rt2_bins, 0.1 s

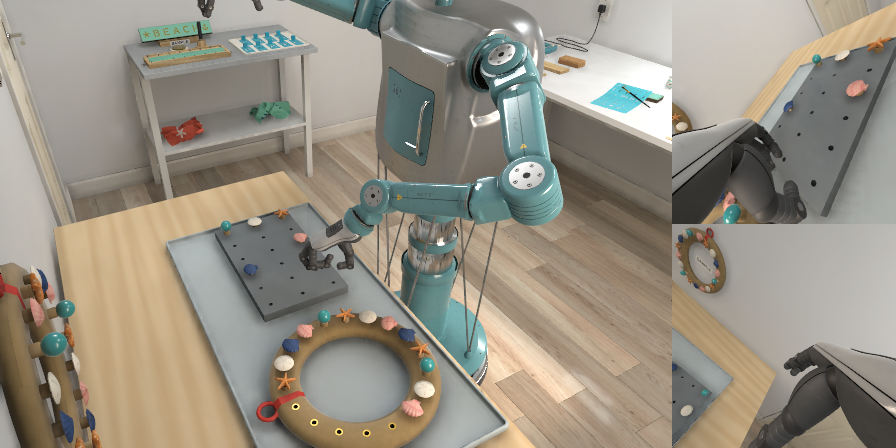R 489 -170 535, 0 -1 -100, 100 0 0, 96, tips 15 -12 123, 21 106 124, 4 106 125. L 453 221 69, 1 0 -100, -93 37 -1, 23, tips 16 -20 107, 16 -73 108, 6 -44 74. Base. Camera 838 1033 820, -37 -73 -57, -89 45 0

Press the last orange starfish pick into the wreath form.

0 128 128 128 128 128 128 0 128 128 128 128 128 128 128 128 128 127 109 128 128 128 124 193 128 128 128 128 128 128 128 128 128 128 128 128
